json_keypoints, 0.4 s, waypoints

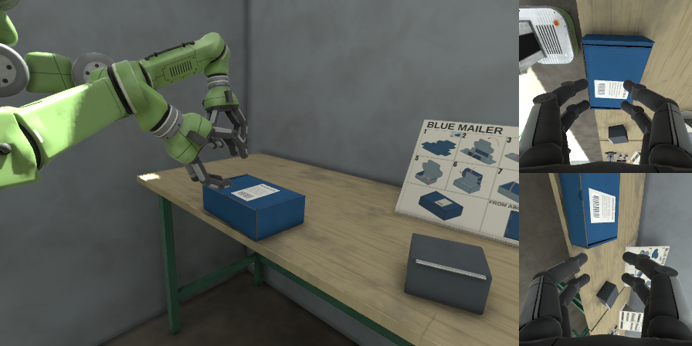R 400 -115 999, 79 -5 -61, 61 -1 79, 50, tips 18 -33 147, 18 33 147, -18 33 147, -18 -33 147. L 536 74 1006, -1 -25 -97, 100 -4 0, 50, tips 18 33 147, 18 -33 147, -18 -33 147, -18 33 147. Base. Camera 27 -616 1165, 65 71 -28, 74 -67 1
{"right": {"points": [304.7, -109.2, 1071.6, 378.4, -114.3, 970.8, 421.0, -115.2, 1026.4], "thumb": [18.2, -33.0, 146.9], "index": [18.4, 33.0, 146.9], "middle": [-18.4, 33.2, 146.9], "ring": [-18.4, -33.1, 147.2]}, "left": {"points": [537.5, 104.7, 1122.2, 571.0, 72.8, 1006.1, 501.2, 75.6, 1006.2], "thumb": [18.5, 32.8, 146.9], "index": [18.4, -32.9, 146.8], "middle": [-18.4, -32.6, 146.7], "ring": [-18.4, 32.7, 146.8]}, "base": [0.0, 0.0, 0.000]}

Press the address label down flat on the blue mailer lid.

{"done": true}
